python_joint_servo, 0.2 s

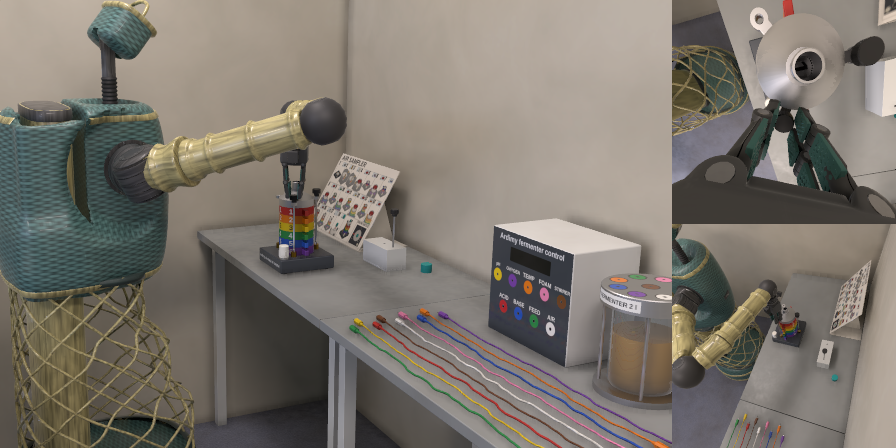R joints 117 47 76 126 -72 -83 19, 566 -119 251, 0 1 -100, 84 -54 0, 22. Torso joints 570. Base. Camera -619 -2487 780, 48 85 -23, 87 -49 2
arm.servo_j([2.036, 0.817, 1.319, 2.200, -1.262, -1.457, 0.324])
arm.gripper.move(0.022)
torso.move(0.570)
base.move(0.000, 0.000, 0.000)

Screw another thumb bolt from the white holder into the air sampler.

arm.servo_j([2.074, 0.805, 1.274, 2.198, -1.248, -1.436, 0.778])
arm.gripper.move(0.014)
